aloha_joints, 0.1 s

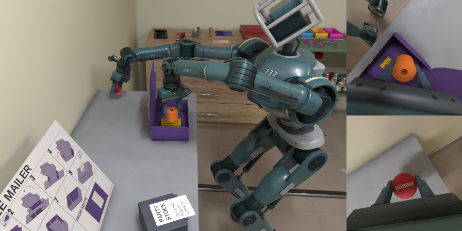R joints 89 35 -87 45 -110 75 -132, 682 -404 64, 32 -24 -92, -59 -81 0, 58. L joints 115 1 -115 73 122 -77 -12, 483 -36 111, 0 1 -100, 97 26 0, 50. Torso joints 277. Base. Camera 733 932 739, -22 -82 -54, -97 25 1
[2.013, 0.018, -2.001, 1.279, 2.127, -1.346, -0.210, 0.45, 1.553, 0.603, -1.513, 0.781, -1.918, 1.313, -2.298, 0.52, 0.277, 0.000, 0.000, 0.000]

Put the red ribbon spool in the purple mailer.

[1.957, -0.033, -2.026, 1.270, 2.099, -1.281, -0.174, 0.44, 1.554, 0.603, -1.513, 0.782, -1.918, 1.314, -2.298, 0.50, 0.277, 0.000, 0.000, 0.000]
